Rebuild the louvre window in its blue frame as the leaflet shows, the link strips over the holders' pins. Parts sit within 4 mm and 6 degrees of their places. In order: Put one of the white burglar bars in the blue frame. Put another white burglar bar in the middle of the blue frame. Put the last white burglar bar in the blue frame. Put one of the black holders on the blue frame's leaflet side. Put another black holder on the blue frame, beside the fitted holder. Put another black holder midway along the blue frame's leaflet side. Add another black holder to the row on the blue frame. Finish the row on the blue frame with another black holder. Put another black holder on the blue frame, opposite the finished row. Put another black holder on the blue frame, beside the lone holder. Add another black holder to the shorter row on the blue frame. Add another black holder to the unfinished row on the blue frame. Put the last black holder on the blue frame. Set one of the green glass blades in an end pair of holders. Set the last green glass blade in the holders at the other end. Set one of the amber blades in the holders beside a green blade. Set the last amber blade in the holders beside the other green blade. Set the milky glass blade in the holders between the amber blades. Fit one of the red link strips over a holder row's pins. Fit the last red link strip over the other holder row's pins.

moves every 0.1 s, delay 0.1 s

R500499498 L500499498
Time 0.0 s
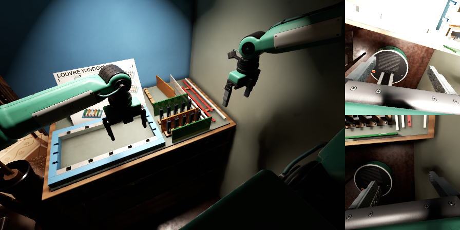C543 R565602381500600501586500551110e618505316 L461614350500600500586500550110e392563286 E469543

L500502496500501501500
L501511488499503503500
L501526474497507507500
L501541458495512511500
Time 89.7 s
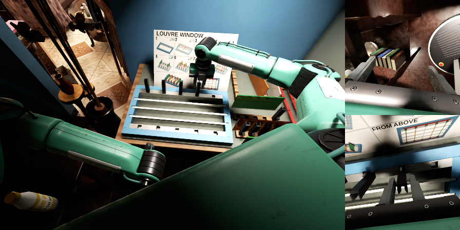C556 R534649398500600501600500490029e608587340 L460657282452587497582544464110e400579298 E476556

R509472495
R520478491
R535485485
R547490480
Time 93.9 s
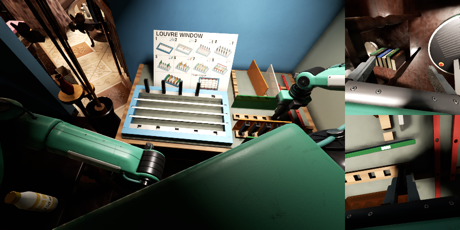C556 R627658362500600500600500490017e649542293 L459657282452587497582544464110e399579299 E476556

R499481499
R495477498500497500500
R490477497500491500500
R480480495500481500500
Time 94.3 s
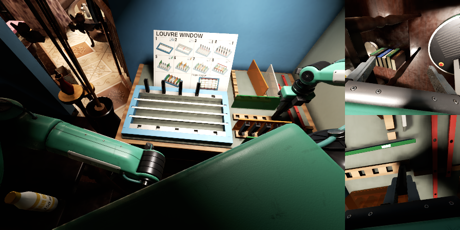C556 R624648361500600500600500500017e650539290 L459657282452587497582544464110e399579299 E476556

R469485493500471500500
R462490493500465500500
R460493493500463500500
R461495494500463500500
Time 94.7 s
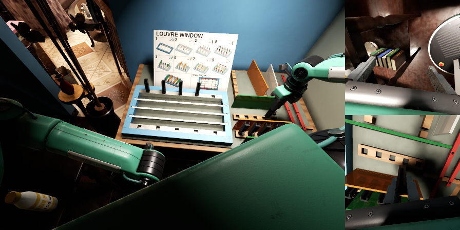C556 R610644359500600501589499545017e650539291 L459657282452587497582544464110e399579299 E476556

R462496495500462500500
R462496497500462500500
R463495500500463500500
R465496503500463500500
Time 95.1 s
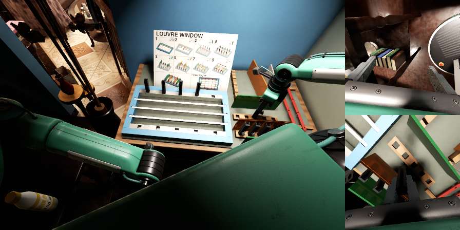C556 R594643358501600500550499587017e649545297 L459657282452587497582544464110e399579299 E476556

R466496506500462500500
R468496510500462500500
R469496512500463501500
R472496516500463500500
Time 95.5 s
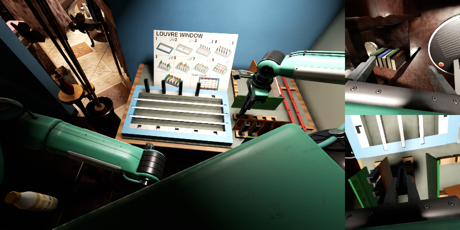C556 R578642364500600500487500599017e645556305 L459657282452587497582544464110e399579299 E476556

R473495520500462500500
R475496524500462500500
R477496528501462500500e481523526
R478496531501462500500e479519527
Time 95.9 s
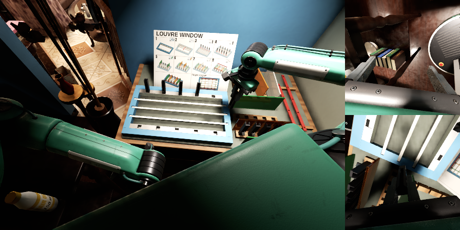C556 R569640374501600500440501580017e638567315 L459657282452587497582544464110e399579299 E476555

R479495533501462501500
R480496533500463500500
R481498531500465500500
R483500527501469500500
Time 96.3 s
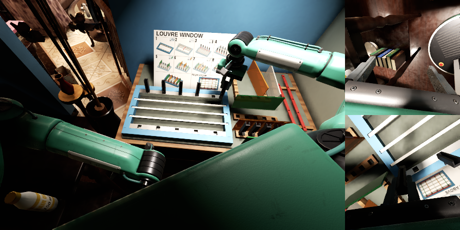C556 R560639389500600499407501536017e628574327 L459657282452587497582544464110e400579298 E476556

R487502521501476500500
R492504512501485500500
R496506505501492500500
R498504500
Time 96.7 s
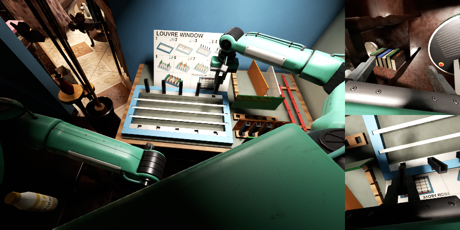C556 R556642395501600500401501511017e623578331 L460657282452587497582544464110e400579298 E476555

hold
hold
hold
R499506498
R499514498500499500500
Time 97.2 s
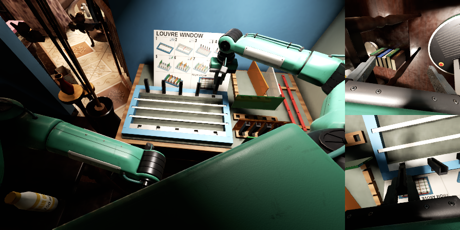C556 R556643396501600500401501511017e623578331 L460657282452587497582544464110e400579298 E476556

R499514499
R500510499500500500500
R500507498
R499505498
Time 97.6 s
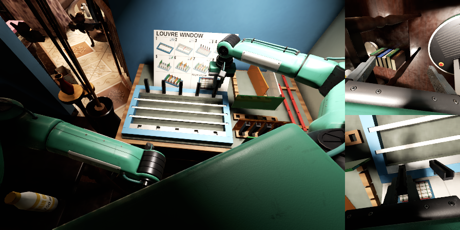C556 R556649395501600500400501510017e622580331 L460657282452587497582544464110e400579298 E476556

R499502499
hold
hold
hold
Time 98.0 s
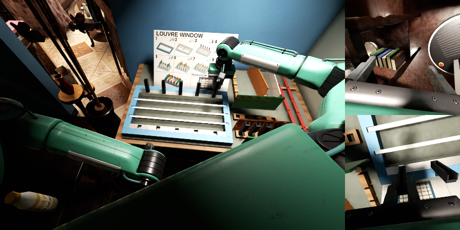C556 R556650395501600500400501510017e622581331 L460657282452587497582544464110e400579298 E476556

R499503498
R499506498
R499507498
R499506498
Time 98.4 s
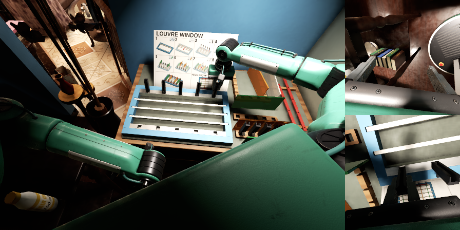C556 R556653395501600500400501510017e621581331 L460657282452587497582544464110e400579298 E476556

hold
R499500498499500501512
hold
R500498499500500500500
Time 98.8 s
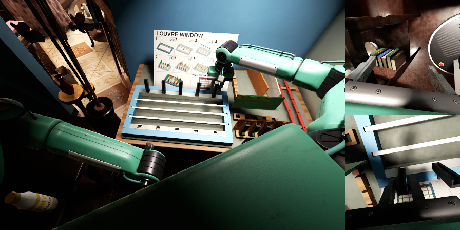C556 R556654395500600499400500510029e621582331 L460657282452587497582544464110e400579298 E476556

hold
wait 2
R500490499
R500481499
R499473498
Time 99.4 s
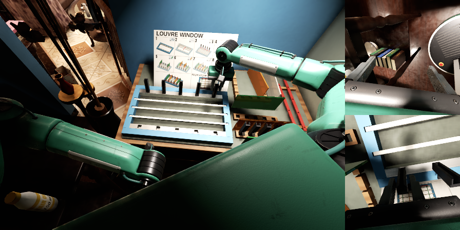C556 R556651395500600500400500510029e622581331 L460657282452587497582544464110e400579298 E476556

R500470496
R504473489
R509479480
R516485465
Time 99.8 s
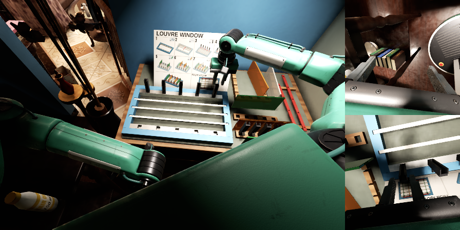C556 R558639391500600500400500510029e627576328 L460657282452587497582544464110e400579298 E476556

R521490453
R524494447
R524497445
R524499444
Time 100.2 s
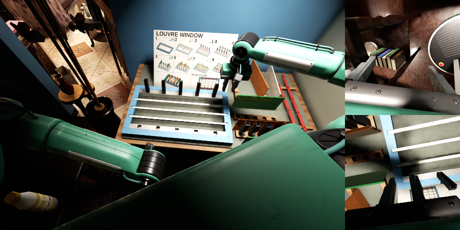C556 R567636373500600500400500510029e640564314 L459657282452587497582544464110e399579299 E476556

R524500444
R522501448
R520502455
R516505465e508478477
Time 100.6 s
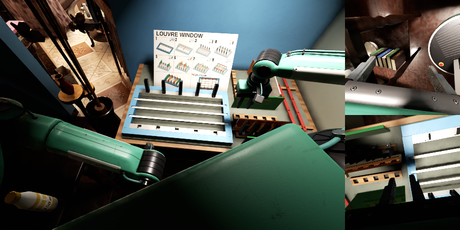C556 R577637350500600500400500510029e648547298 L459657282452587497582544464110e399579299 E476556

R511506475
R505508486
R501510494
R500506498
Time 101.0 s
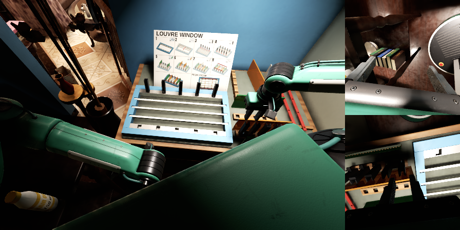C556 R581640341500600500400500510029e649544295 L459657282452587497582544464110e399579299 E476556

hold
hold
hold
R499505499
